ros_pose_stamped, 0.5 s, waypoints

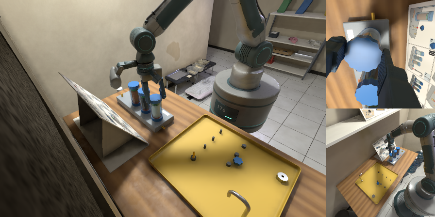R 560 -155 160, 1 1 -100, 95 -31 0, 54. Base. Camera 857 329 569, -47 -61 -64, -77 63 -4
pose: {position: {x: 0.5604, y: -0.1550, z: 0.1596}, orientation: {x: -0.809, y: -0.588, z: -0.005, w: 0.001}}
gripper: {position: 0.0544}
base: {forward: 0.0000, left: 0.0000, turn_left: 0.000}

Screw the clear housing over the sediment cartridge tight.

pose: {position: {x: 0.5380, y: -0.1738, z: 0.1589}, orientation: {x: -0.998, y: -0.070, z: 0.001, w: 0.001}}
gripper: {position: 0.0440}
